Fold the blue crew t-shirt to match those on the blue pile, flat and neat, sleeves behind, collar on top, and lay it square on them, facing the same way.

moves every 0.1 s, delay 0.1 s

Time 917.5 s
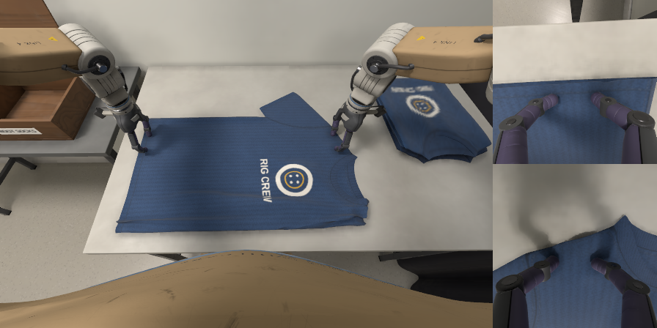C561 R572634348500600500500500400040t500472646i500529646e589536303 L419634348500600500500500600041t500528646i500471646e405536302 E500560

Rt500517494i500475491
Rt500526489i500463483 Lt500489497i500516496
Rt500519493i500474489 Lt500477491i500532487
Rt500506500i500494500 Lt500473488i500538481
Rt500502501i500499502 Lt500484494i500521491
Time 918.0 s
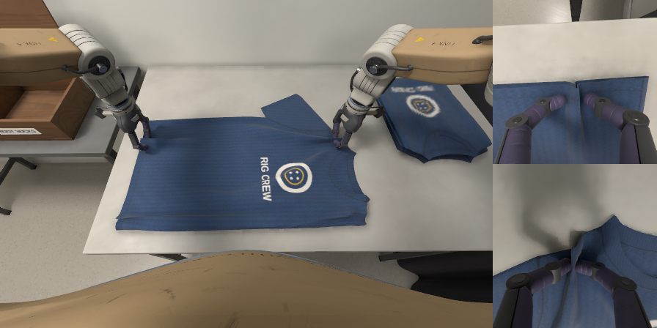C561 R572635348500600500500500400001t500489641i500507639e589536303 L419634347500600500500500600023t500520644i500481644e405536302 E500560

R500497498t500501501i500500502 Lt500494500i500508499
Rt500500501i500501502 Lt500498502i500502502
Rt500500501i500502502 Lt500499502i500500502
Rt500499501i500503501 Lt500500501i500499502
Rt500499501i500502501 Lt500501501i500498502
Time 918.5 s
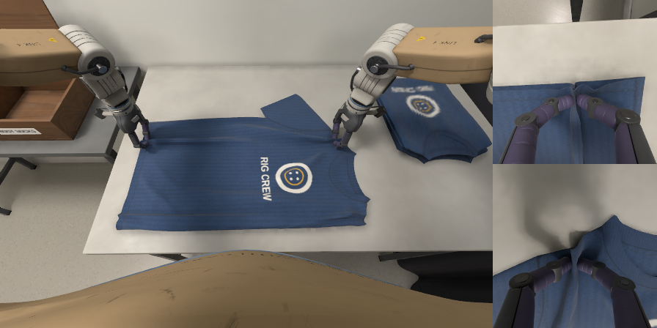C561 R572634348500600500500500400005t500488644i500510644e589536303 L419634347500600500500500600002t500510643i500492643e404536301 E500560

Ri500502501 Li500498502
Rt500499501i500502501 Lt500502502i500497502
Ri500502501
Rt500498501i500503501 Lt500503502i500497501
Rt500495501i500504501 Lt500506502i500494502
Rt500493501i500506501 Lt500509502i500492502
Lt500509502
Rt500495501i500505501 Lt500508501i500493501
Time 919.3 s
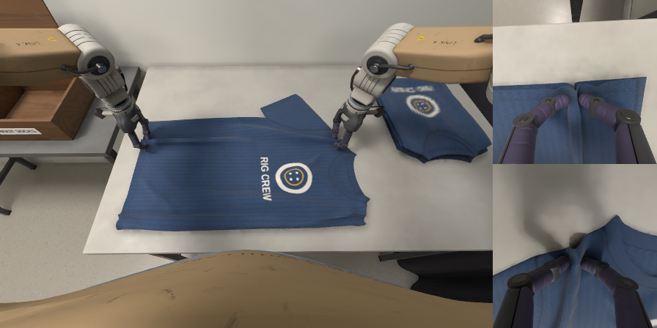C561 R572634348500600500500500400015t500484645i500516646e589536303 L419634347500600500500500600012t500514645i500486646e404536302 E500560

Rt500496501i500505502 Lt500507501i500493501
Rt500496501 Lt500506501
Lt500505502i500494502
Ri500504501 Lt500502501i500499501
Lt500495499i500508498
Ri500504501 Lt500490497i500515495
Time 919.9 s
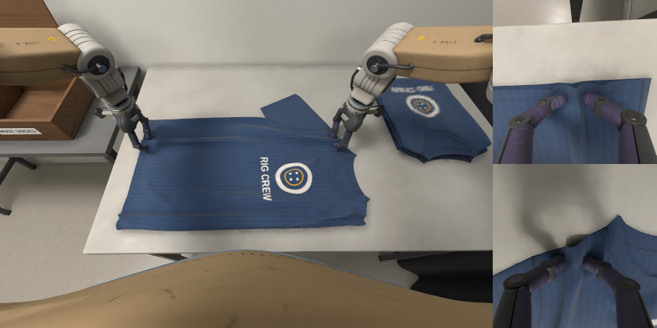C561 R572634348500600500500500400022t500479646i500518646e589536303 L419634347500600500500500600022t500520646i500481646e404536302 E500560

Lt500489496i500515494
Lt500495499i500506498
Lt500500501i500500501
Rt500503500i500500501 Lt500500501i500500501
Rt500505500i500496500 Lt500493498i500510497
Rt500505500 Lt500487495i500518492
